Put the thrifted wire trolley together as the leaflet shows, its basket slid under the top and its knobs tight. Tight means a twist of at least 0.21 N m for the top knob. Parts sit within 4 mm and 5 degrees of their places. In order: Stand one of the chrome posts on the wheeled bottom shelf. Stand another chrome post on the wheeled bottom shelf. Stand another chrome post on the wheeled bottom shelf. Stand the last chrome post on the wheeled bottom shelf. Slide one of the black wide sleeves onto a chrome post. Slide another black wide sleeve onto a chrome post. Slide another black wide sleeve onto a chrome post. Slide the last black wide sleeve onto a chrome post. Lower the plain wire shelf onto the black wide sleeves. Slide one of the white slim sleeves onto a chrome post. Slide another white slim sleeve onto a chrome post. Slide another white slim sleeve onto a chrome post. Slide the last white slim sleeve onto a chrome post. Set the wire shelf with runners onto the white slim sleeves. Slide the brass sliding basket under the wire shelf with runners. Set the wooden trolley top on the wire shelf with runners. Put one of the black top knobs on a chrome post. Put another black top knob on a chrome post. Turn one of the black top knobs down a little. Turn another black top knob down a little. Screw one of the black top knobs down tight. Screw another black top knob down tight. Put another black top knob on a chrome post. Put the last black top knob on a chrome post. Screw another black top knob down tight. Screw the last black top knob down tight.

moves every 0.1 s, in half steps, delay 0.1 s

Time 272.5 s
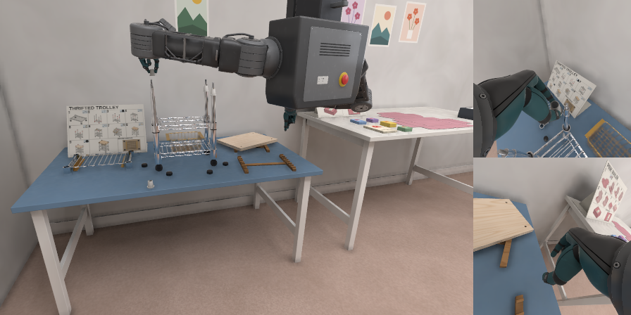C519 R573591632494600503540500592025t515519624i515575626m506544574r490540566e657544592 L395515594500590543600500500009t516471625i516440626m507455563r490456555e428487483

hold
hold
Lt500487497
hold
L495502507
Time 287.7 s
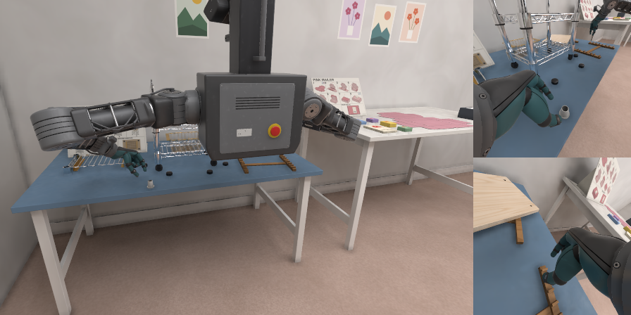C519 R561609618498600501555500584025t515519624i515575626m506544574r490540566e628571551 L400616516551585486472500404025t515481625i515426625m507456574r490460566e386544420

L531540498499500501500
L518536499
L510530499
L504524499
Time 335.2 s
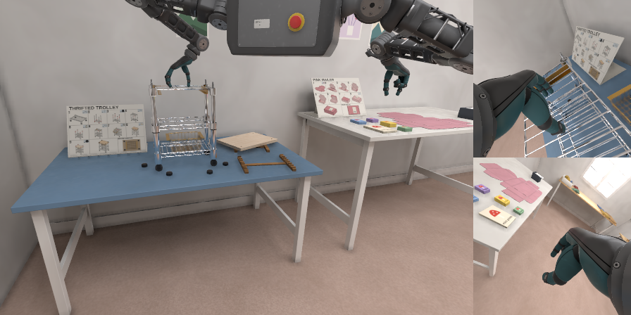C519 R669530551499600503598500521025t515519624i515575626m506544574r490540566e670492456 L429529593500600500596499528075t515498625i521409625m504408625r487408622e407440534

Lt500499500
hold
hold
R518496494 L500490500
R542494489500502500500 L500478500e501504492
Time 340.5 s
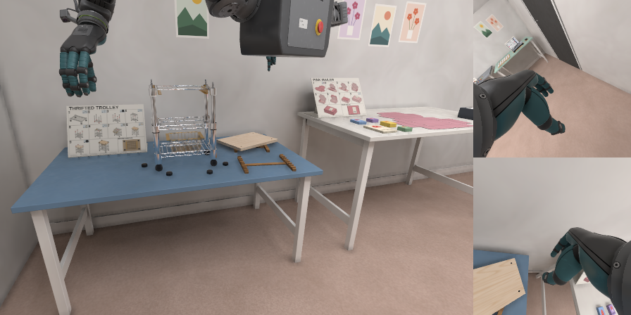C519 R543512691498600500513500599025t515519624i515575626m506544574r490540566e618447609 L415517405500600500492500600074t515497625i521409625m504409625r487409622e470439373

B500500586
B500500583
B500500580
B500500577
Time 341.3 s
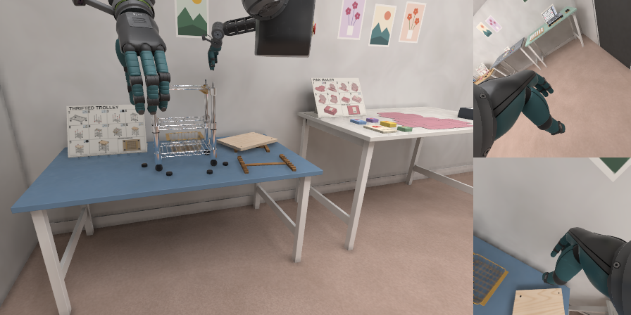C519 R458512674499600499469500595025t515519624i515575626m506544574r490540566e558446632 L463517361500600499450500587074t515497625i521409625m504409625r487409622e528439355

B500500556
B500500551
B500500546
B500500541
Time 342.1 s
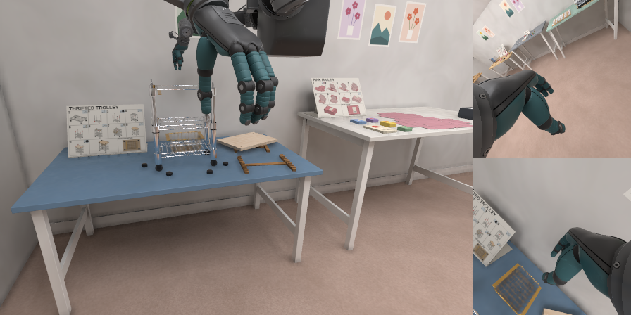C519 R415512649499600499447500585025t515519624i515575626m506544574r490540566e520446633 L497517347500600499430500572074t515497625i521409625m504409625r487409622e563439358

B500500513
hold
hold
hold
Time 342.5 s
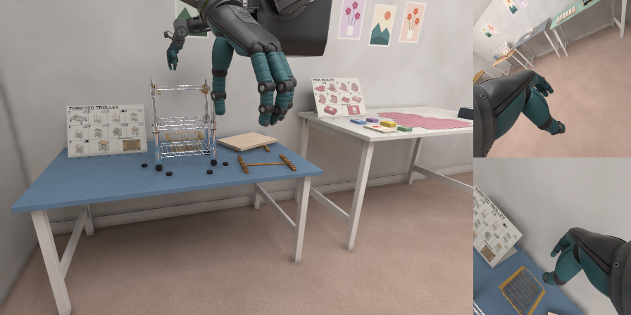C519 R410512645499600499444500583025t515519624i515575626m506544574r490540566e515446632 L502517346500600499428501570074t515497625i521409625m504409625r487409622e568439359

hold
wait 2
R500508500e500508500 L500508500e500508500
R500520500e500520500 L500520500e500520500
R500534500e500534500 L500534500e500534500
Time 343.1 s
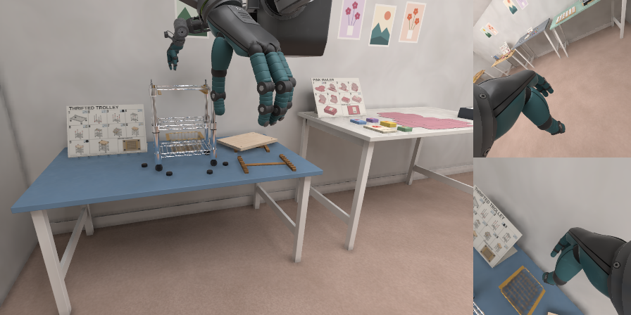C519 R410512645498600499444500583025t515519624i515575626m506544574r490540566e515447632 L502518346500600499428501570074t515497625i521409625m504409625r487409622e568439359

R500544500e500544500 L500544500e500542500
R500554500e500552500 L500554500e498548498
R500558500e500552500 L500556500e498548498
R500556500e500550500 L500554500e498548498
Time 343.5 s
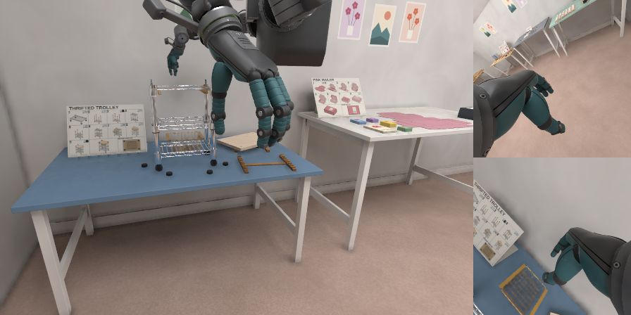C519 R410521645499600499444500583025t515519624i515575626m506544574r490540566e515455632 L502526346500600499428501570074t515497625i521409625m504409625r487409622e568447358

R500550500e500548500 L500550500e500546500
R500546500e500548500 L500546500e500548500
R500544500e500546500 L500544500e500546500
R500544500e500544500 L500544500e500544500
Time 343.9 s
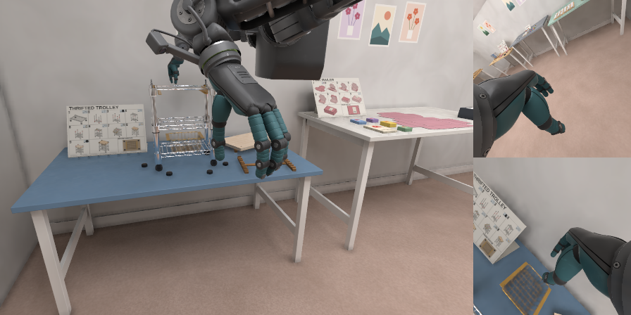C519 R410531645498600499444500583025t515519624i515575626m506544574r490540566e515465632 L502537346500600499428501570074t515497625i521409625m504409625r487409622e567457358

R500544500e500544500 L500544500e500544500
R500542500e500544500 L500544500e500544500
R500544500e500544500 L500544500e500544500
R500542500e500542500 L500542500e500544500
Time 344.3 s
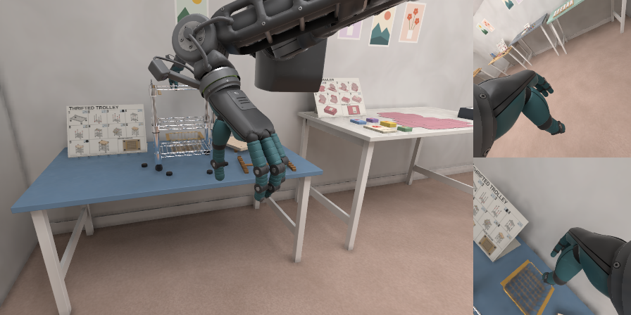C519 R410540645498600499444500583025t515519624i515575626m506544574r490540566e515474632 L502546346500600499428501570074t515497625i521409625m504409625r487409622e567466358

R500542500e500542500 L500540500e502544500
R500538500e500540500 L500538500e502540500
R500536500e500536500 L500536500e502538502
R500524500e502530498 L500526500e504536503
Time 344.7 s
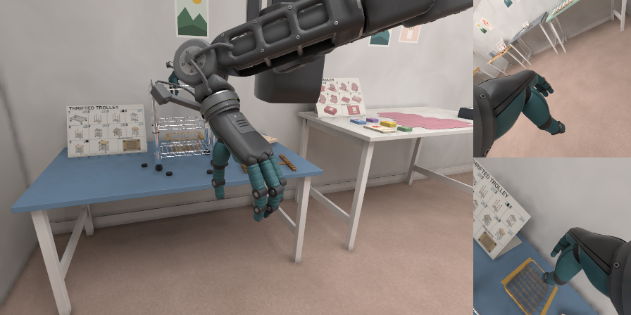C519 R410548645499600499444500583025t515519624i515575626m506544574r490540566e515482632 L502554346500600499428501570074t515497625i521409625m504409625r487409622e568474358

hold
R500500500
hold
hold
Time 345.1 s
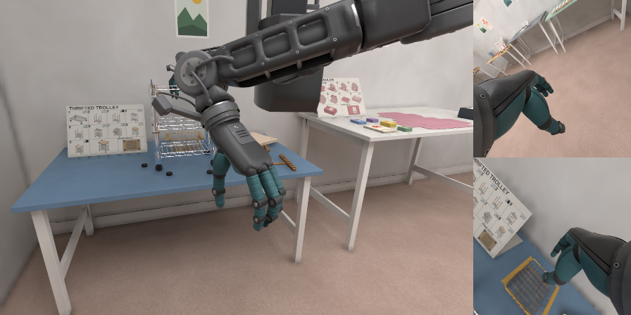C519 R410551645498600499444500583025t515519624i515575626m506544574r490540566e515486632 L502557346500600499428501570074t515497625i521409625m504409625r487409622e568479359

hold
hold
E495500
E481503
E459506
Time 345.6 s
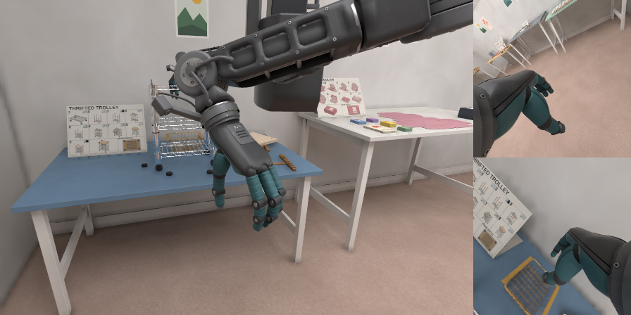C519 R410551645498600499444500583025t515519624i515575626m506544574r490540566e515486632 L502557346500600499428501570074t515497625i521409625m504409625r487409622e568479359

E433510
E406514
E381517
E359521
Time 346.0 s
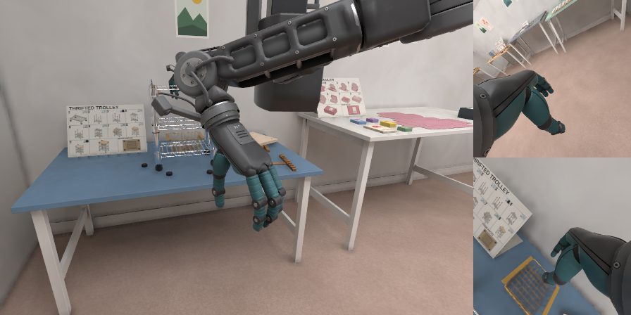C519 R410551645498600499444500583025t515519624i515575626m506544574r490540566e515486632 L502557346500600499428501570074t515497625i521409625m504409625r487409622e568479359

E341523
E326526
E316527
E311528
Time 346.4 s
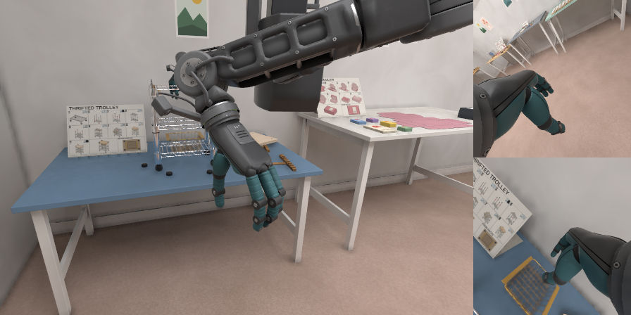C519 R410551645498600499444500583025t515519624i515575626m506544574r490540566e515486632 L502557346500600499428501570074t515497625i521409625m504409625r487409622e568479359

E311528
E315527
E325526
E339523
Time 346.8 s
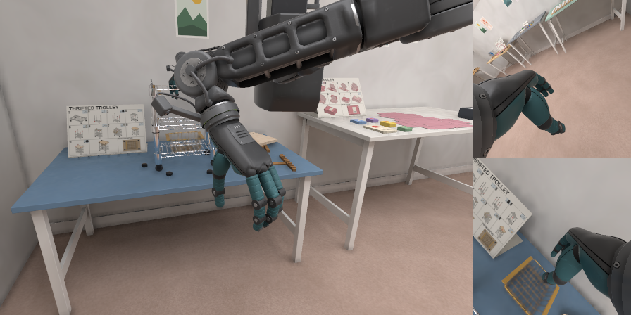C519 R410551645498600499444500583025t515519624i515575626m506544574r490540566e515486632 L502557346500600499428501570074t515497625i521409625m504409625r487409622e568479359

E357521
E380518
E405514
E433510
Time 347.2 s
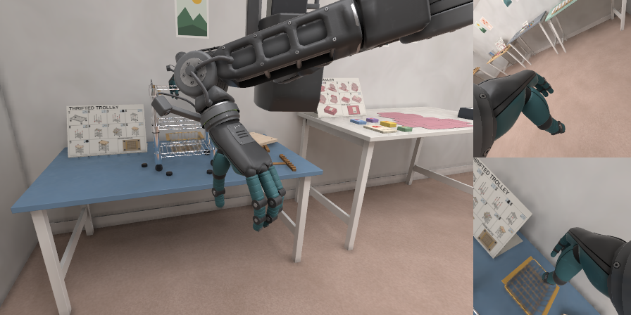C519 R410551645498600499444500583025t515519624i515575626m506544574r490540566e515486632 L502557346500600499428501570074t515497625i521409625m504409625r487409622e568479359

E461506
hold
hold
hold
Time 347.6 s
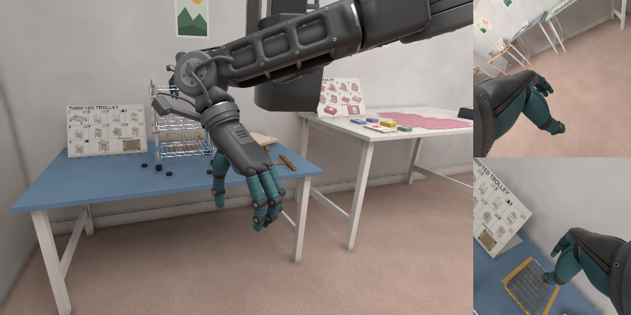C519 R410551645498600499444500583025t515519624i515575626m506544574r490540566e515486632 L502557346500600499428501570074t515497625i521409625m504409625r487409622e568479359

hold
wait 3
Rt500496501i500505501m500500505r500500502
Rt500486501i501513501m499504522r500499516
Rt500476500i503523500m498526543r498513542
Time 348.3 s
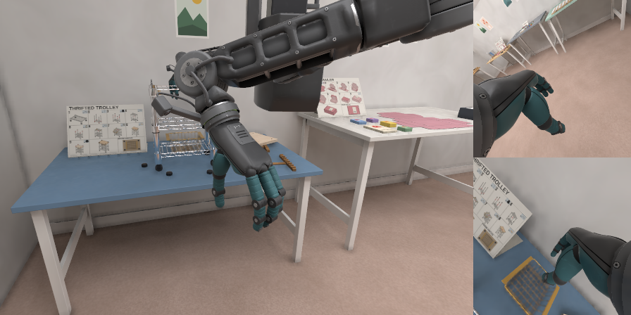C519 R410551645498600499444500583029t515517625i515578626m506543577r490540567e515486632 L502557346500600499428501570074t515497625i521409625m504409625r487409622e568479359

Rt500474498i505522499m498549544r497543553
Ri505518497m499557527r497567537
Rt500491498i503509498m500535508r500549514
Rm500519500r501523500
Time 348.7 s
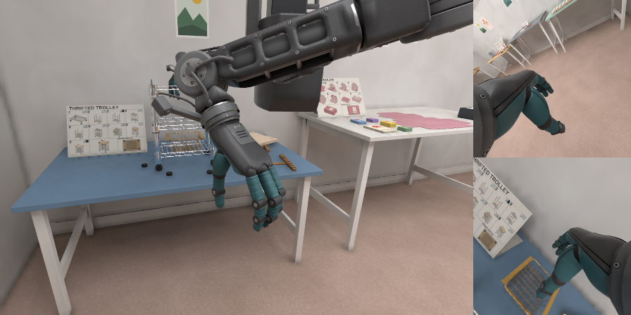C519 R410551645498600499444500583095t515489623i520604625m504595626r487590624e515486632 L502557346500600499428501570074t515497625i521409625m504409625r487409622e568479359

Rr500510498
hold
hold
Rr500501500
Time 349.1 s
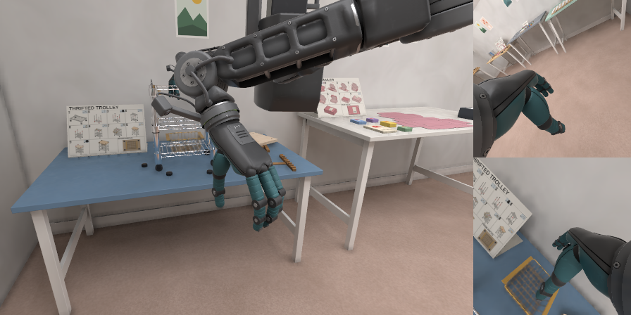C519 R410551645498600499444500583096t515488623i521605624m504606625r487606621e515486632 L502557346500600499428501570074t515497625i521409625m504409625r487409622e568479359

R502502501t500512501i500493501m500493500r500492500
R505508508497506505500t500517501i500488501m500488500r500487500
R512520519496512510500t500515501i500489500m500488500r500488500
R516540543495514511500t500513500i500493499m500488500r500487500
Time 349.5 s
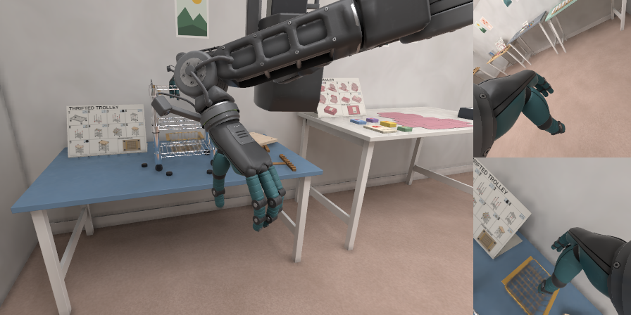C519 R411552646496600498446500584080t515501624i521595627m504598625r487597621e515485632 L502557346500600499428501570074t515497625i521409625m504409625r487409622e568479359

R519562564495514511500t500513500i500492499m500488500r500487500
R518582584t500513500i500489500m500488500r500488500
R515592592498504503500t500505500i500489500m500488500r500488500
R512602590498506503500t500503500i500489500m500490500r500495500
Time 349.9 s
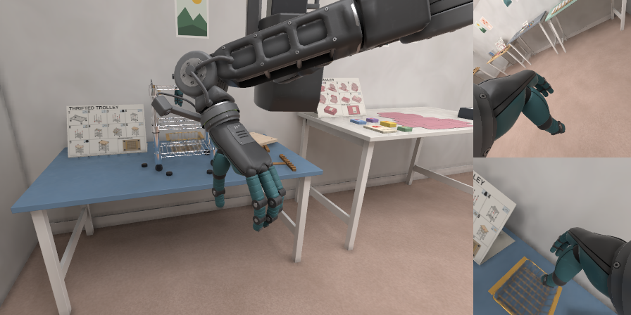C519 R414565659490599496453499588053t515516624i521584625m504583625r487582621e516484632 L502557346500600499428501570074t515497625i521409625m504409625r487409622e568479359

R508608581496512510500t500502500i500495500m500495500r500495500
R503616563494520517500i500495500m500497500
R499614547493526522500t500499500i500499500m500499500
R496592528493524519500t500504499i500496499m500497499
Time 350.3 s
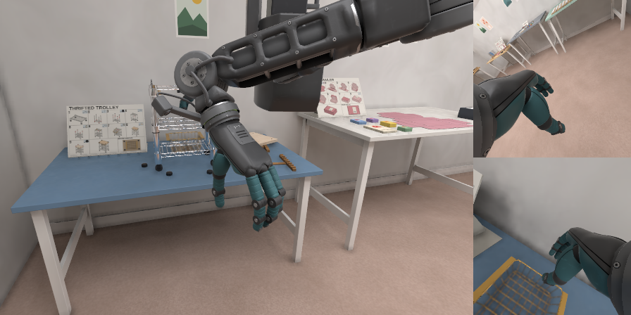C519 R415587674482598493462500592043t515518624i521575626m504575625r487576621e514500633 L502557346500600499428501570074t515497625i521409625m504409625r487409622e568479359

R497560517496518514500t500501500i500499500m500499500
R496528510t500505500i500497500m500499500
R500510504501504503500t500499500i500501500m500501500
Rt500499500
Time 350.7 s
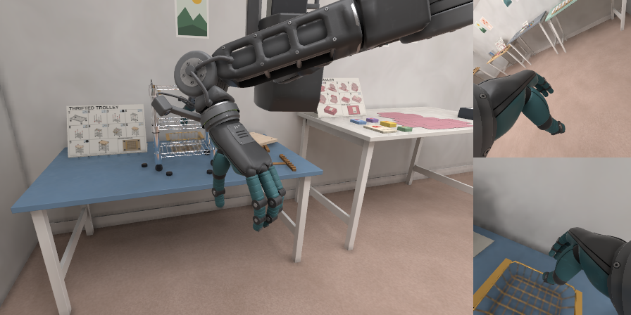C519 R414598677474596492472500596038t515521624i521573625m504574625r487575621e512512631 L502557346500600499428501570074t515497625i521409625m504409625r487409622e568479359

hold
hold
R498502499
R498512499
R499526497
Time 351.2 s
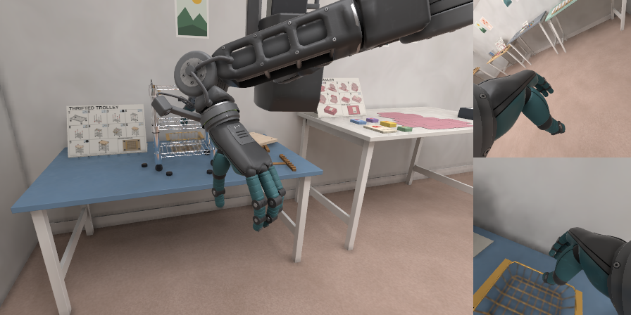C519 R414598677474596493472500596041t515519624i521574625m504575625r487575621e512512631 L502557346500600499428501570074t515497625i521409625m504409625r487409622e568479359

R500546496
R499560494500502500500
R498564496
R498556496
